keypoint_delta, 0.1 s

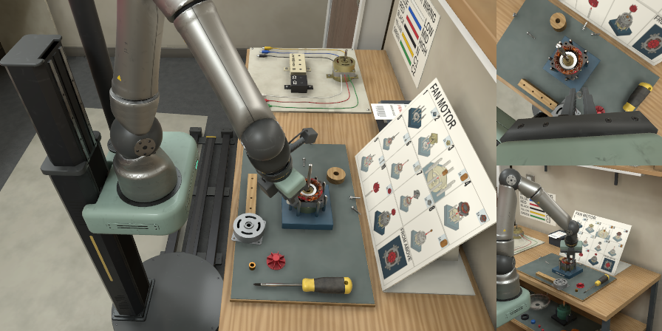R 81 673 598, 28 93 22, 60 0 -80, 12. Base. Camera 802, -1 69 72, 100 2 0

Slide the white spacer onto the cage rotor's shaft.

R508474522514501484499501485 B500500500
